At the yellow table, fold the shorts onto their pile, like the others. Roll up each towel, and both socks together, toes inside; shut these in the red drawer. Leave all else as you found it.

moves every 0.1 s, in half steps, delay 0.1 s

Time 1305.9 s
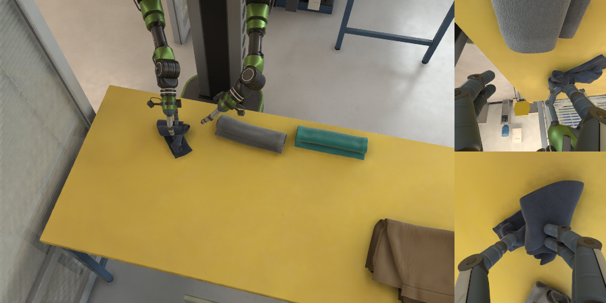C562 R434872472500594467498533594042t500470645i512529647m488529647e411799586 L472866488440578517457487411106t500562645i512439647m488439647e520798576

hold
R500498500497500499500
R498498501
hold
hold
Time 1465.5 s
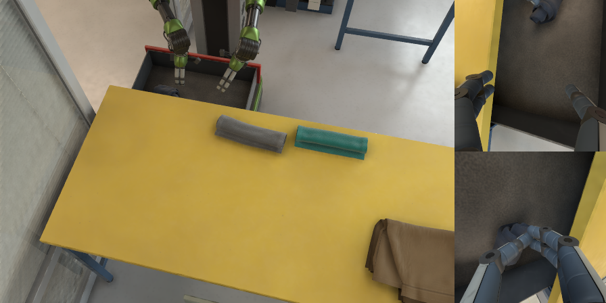C562 R435892542489589457496456410000t500495644i512504646m488505646e406812626 L485879535451584477521537591110t500564646i512437646m488437646e522809615

R510530486498518494500 L506490491494496494500
R508532486500518496500 L506490491494496494500
R508532486500516496500 L506490494496496493500
R508532486501516494500 L506490494496498493500
R508534486500516496500 L506490494496498493500
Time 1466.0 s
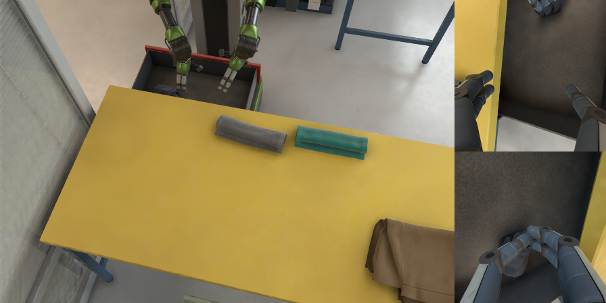C562 R437898539487590458483456412000t500495644i512504646m488505646e409812621 L487877533457586473520539590110t500564646i512437646m488437646e523809616

R506534487500514496500 L506492494496498493500
R506534487500514496500 L504494495496496493500
R504532488500512496500 L503494493494496494500
R502528489500510496500
R502528492501508497500 L502494496495498496500
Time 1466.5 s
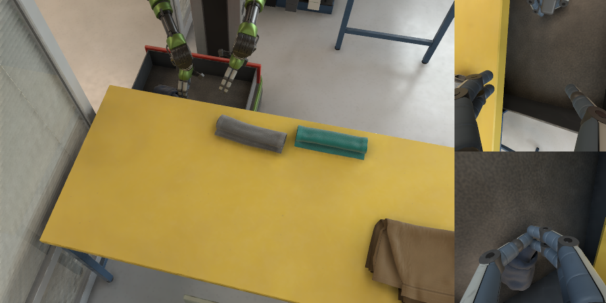C562 R439906536485590459472457414000t500495644i512504646m488505646e411812616 L488876531461587469520540589110t500564646i512437646m488437646e523809616

R502524492501508497500 L502496496
R502524492 L501496497498498497500
R501522494500506500500 L501496497
R501520494 L500496500498500497500
R500516496500504500500 L500498500
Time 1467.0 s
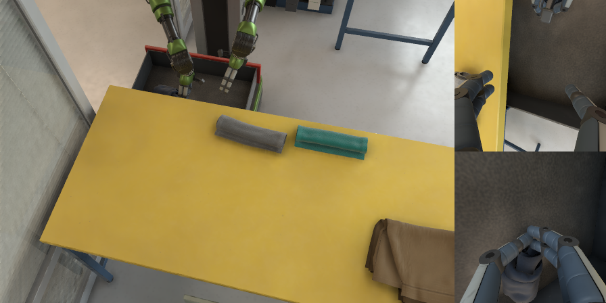C562 R439911534485591461467458416000t500495644i512504646m488505646e413812611 L488875530464587467520542589110t500564646i512437646m488437646e524809616

R501514497 L500498500499500498500
R501510497499504498500 L500498500499498498500
R501508497
hold
hold
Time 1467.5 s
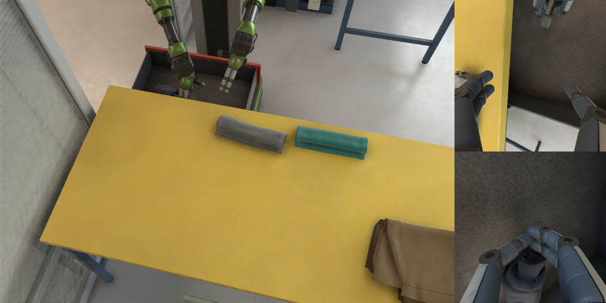C562 R439914533484591461465458417000t500495644i512504646m488505646e414812609 L488875530465587466520542588110t500564646i512437646m488437646e524809616

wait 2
R499500503
R498500504
R496500505
R495500503
R493500504
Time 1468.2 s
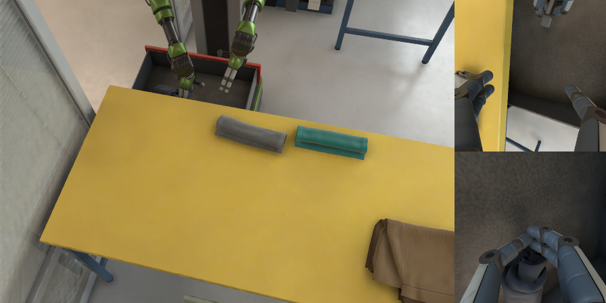C562 R439915533484591461464458417000t500495644i512504646m488505646e414812609 L488875530465587466520542588110t500564646i512437646m488437646e524809616

R492500505
R491500508
R489500509
R489500509
R488500510
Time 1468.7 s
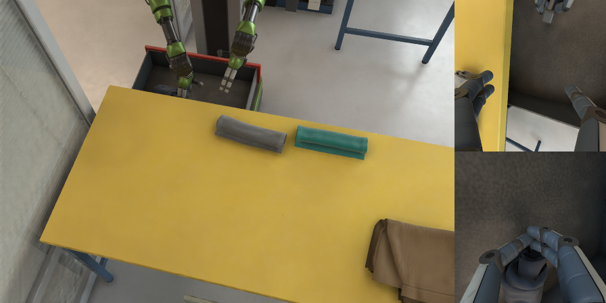C562 R437915534484591461464458417000t500495644i512504646m488505646e413812610 L488875530465587466520542588110t500564646i512437646m488437646e524809616

R488500510
R488500510
R488500510
R488500510
R486500509t500505498i500496498m500497498
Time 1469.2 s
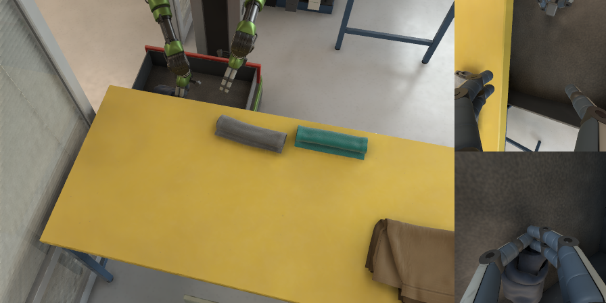C562 R434915536484591461464458417000t500495644i512504646m488505646e412812613 L488875530465587466520542588110t500564646i512437646m488437646e524809616

R486498509t500508497i500494498m500494498
R486498509t500507497m500495498
R488500510i500494498m500495498
R488500510t500506497
R488500510
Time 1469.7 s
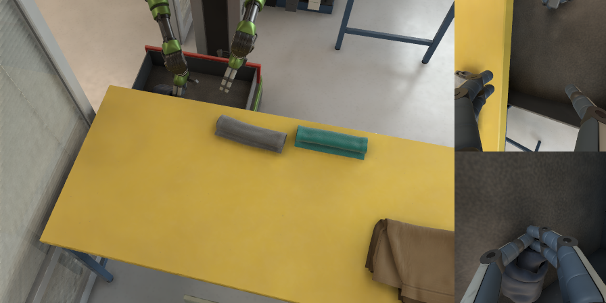C562 R431915538484591461464458417000t500497644i512503646m488504646e411812615 L488875530465587466520542588110t500564646i512437646m488437646e524809616

R486500509
R486500509
R488500507
R489500509
R488500510
